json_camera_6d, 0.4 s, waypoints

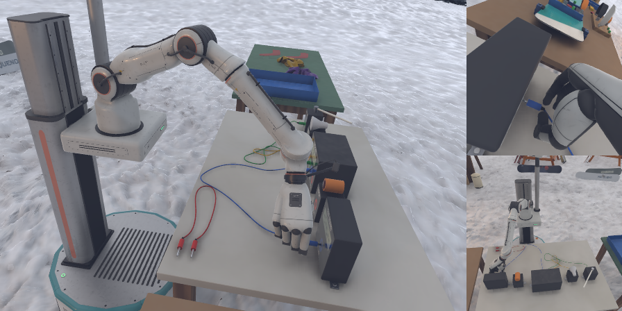R 208 266 922, 13 82 56, -21 57 -79, 6, tips 24 47 154, 25 87 156, 9 61 104, -14 56 92, -31 56 83. Base. Camera 716, 8 -86 -51
{"arm": {"position": [0.208, 0.266, 0.922], "rotation": [0.968, 0.016, -0.250, -0.214, 0.570, -0.793], "gripper": 0.006, "thumb": [0.024, 0.047, 0.154], "index": [0.025, 0.087, 0.156], "middle": [0.009, 0.061, 0.104], "ring": [-0.014, 0.056, 0.092], "little": [-0.031, 0.056, 0.083]}, "base": [0.000, 0.000, 0.000]}

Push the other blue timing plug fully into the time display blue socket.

{"arm": {"position": [0.206, 0.266, 0.922], "rotation": [0.968, 0.019, -0.249, -0.215, 0.570, -0.793], "gripper": 0.003, "thumb": [0.025, 0.050, 0.154], "index": [0.025, 0.083, 0.156], "middle": [0.009, 0.061, 0.105], "ring": [-0.014, 0.056, 0.093], "little": [-0.030, 0.055, 0.084]}, "base": [0.000, 0.000, 0.000]}
